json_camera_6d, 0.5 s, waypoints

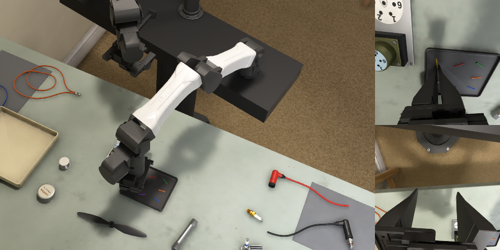R -152 -200 1474, -4 53 84, 83 49 -27, 75. L -141 137 1359, -8 59 80, 97 23 -7, 3. Camera 1225, 8 -56 -82
{"right": {"position": [-0.152, -0.200, 1.474], "rotation": [0.561, -0.687, 0.462, 0.827, 0.494, -0.270], "gripper": 0.075}, "left": {"position": [-0.141, 0.137, 1.359], "rotation": [0.223, -0.774, 0.592, 0.971, 0.228, -0.067], "gripper": 0.003}}

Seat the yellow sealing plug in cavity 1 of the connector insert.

{"right": {"position": [-0.152, -0.200, 1.474], "rotation": [0.561, -0.687, 0.462, 0.827, 0.494, -0.270], "gripper": 0.075}, "left": {"position": [-0.137, 0.127, 1.350], "rotation": [0.222, -0.769, 0.599, 0.971, 0.230, -0.065], "gripper": 0.002}}
